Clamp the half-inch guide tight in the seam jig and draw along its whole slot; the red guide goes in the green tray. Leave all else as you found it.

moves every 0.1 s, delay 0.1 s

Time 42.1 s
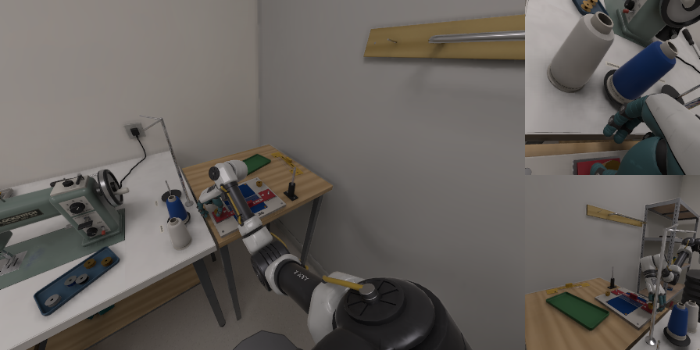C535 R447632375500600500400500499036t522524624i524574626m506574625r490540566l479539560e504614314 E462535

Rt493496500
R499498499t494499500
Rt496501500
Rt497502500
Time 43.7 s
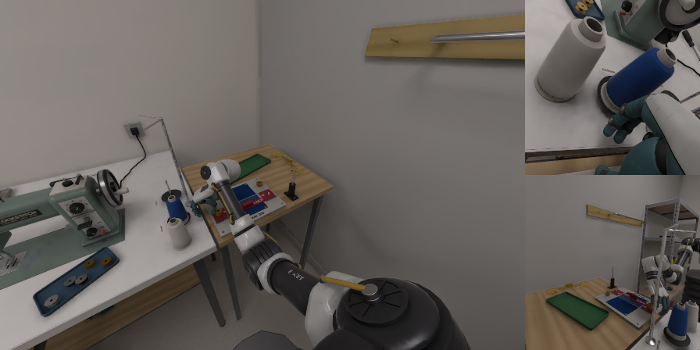C535 R442631374500600500400500499033t516526623i524574626m506574625r490540566l479539560e500613312 E462535

R519500513t500492501
R509499520t497492501
R498498523t493493501
R486499518t491497500
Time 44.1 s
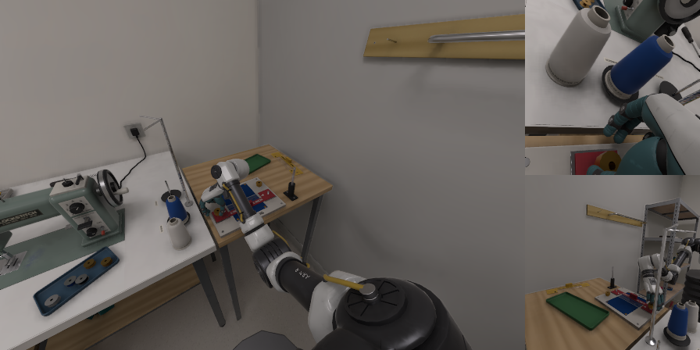C535 R448632377500600500400500499040t522519624i524574626m506574625r490540566l479539560e504613315 E462535

R477499509t492502500
R475498496
R479497485t499504500
R490497478t502504500
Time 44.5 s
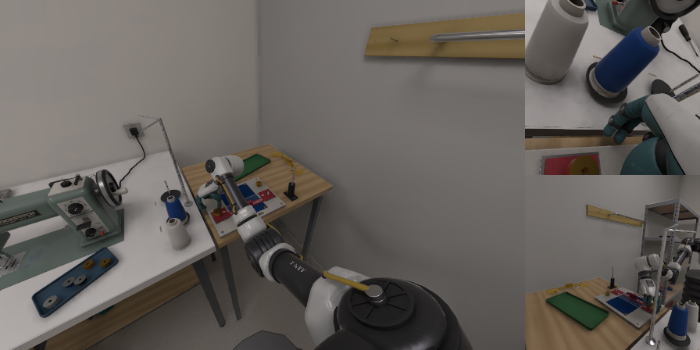C535 R442632381500600500400500499044t511516625i524574626m506574625r490540566l479539560e499607316 E462535

R503498475t505503500
R515499480t506500500
R523500489t505497500
R524500502t502494500
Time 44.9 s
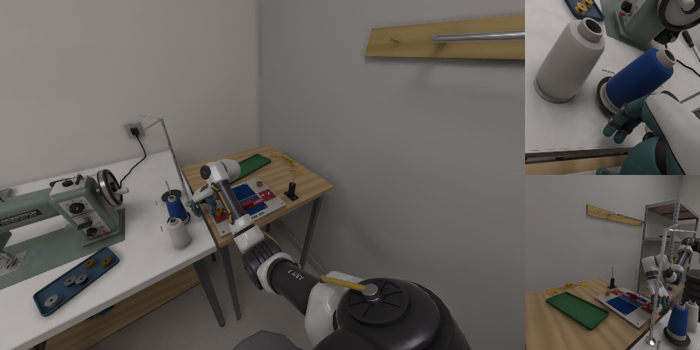C535 R441631374499600500400499499035t514525624i524574626m506574625r490540566l479539560e499612312 E462535

R519499513
R513499516t497496500
R511500509
R508500501t497500500
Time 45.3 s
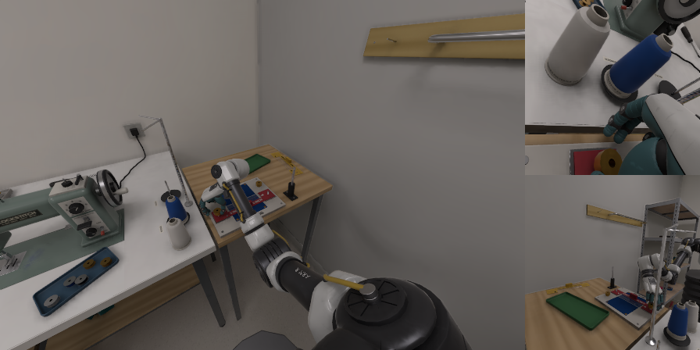C535 R449632377500600500400500499042t517518624i524574626m506574625r490540566l479539560e505613314 E462535

Rt499501500
hold
Rt500502500
hold
